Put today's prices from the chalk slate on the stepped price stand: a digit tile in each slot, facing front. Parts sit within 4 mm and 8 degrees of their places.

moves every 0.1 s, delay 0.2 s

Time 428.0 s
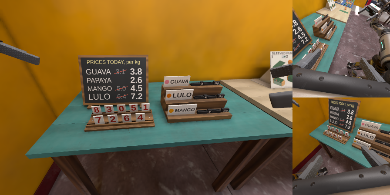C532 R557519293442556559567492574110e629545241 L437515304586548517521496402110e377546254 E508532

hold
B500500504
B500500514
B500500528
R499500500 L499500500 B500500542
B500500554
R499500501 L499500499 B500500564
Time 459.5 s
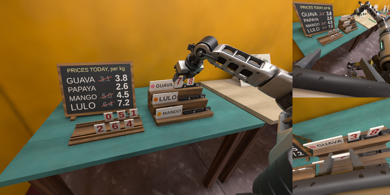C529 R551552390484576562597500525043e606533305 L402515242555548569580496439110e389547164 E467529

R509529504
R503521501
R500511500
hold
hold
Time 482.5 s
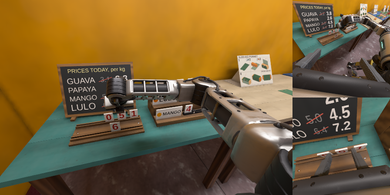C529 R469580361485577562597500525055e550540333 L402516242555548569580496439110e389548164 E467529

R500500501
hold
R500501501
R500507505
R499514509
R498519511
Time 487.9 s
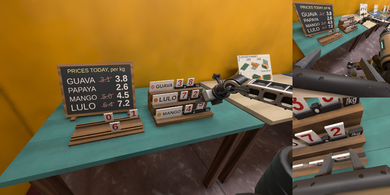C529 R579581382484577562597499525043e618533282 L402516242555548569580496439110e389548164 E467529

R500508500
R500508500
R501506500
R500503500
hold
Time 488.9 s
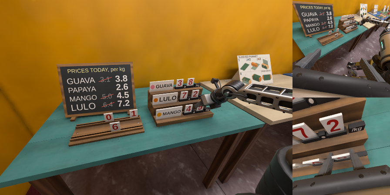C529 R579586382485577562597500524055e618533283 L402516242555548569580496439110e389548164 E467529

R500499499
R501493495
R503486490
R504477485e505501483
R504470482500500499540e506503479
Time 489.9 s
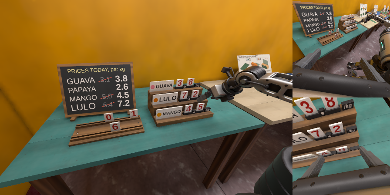C529 R582565370485577562597499524110e621533271 L402516242555548569580496439110e389548164 E467529

R503463486
R502473490
R502482494
R501490497
hold
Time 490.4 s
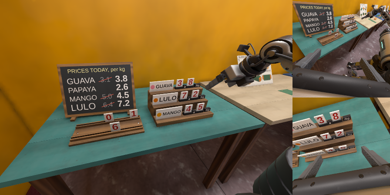C529 R584545363485577562597499525110e621533269 L402516242555548569580496439110e389548164 E467529

hold
hold
hold
hold
hold
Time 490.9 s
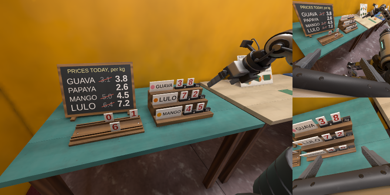C529 R584544362485577562597499525110e621533269 L402516242555548569580496439110e389548164 E467529

hold
hold
hold
hold
hold
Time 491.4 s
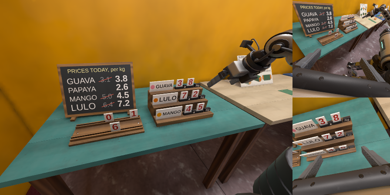C529 R584544362485577562597499525110e621533269 L402516242555548569580496439110e389548164 E467529

done
